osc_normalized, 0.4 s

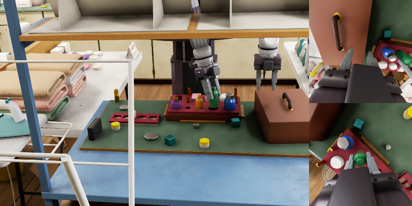R 448 123 111, 19 25 -95, 81 -59 0, 37. L 466 322 157, 0 0 -100, -1 -100 0, 45. Base. Camera 1955 171 750, -90 -17 -40, -16 98 -6

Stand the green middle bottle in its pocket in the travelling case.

[-0.005, -0.013, -0.111, 0.000, 0.000, 0.000, 0.43, 0.000, 0.000, 0.000, 0.000, 0.000, 0.000, 0.05, 0.000, 0.000, 0.000]
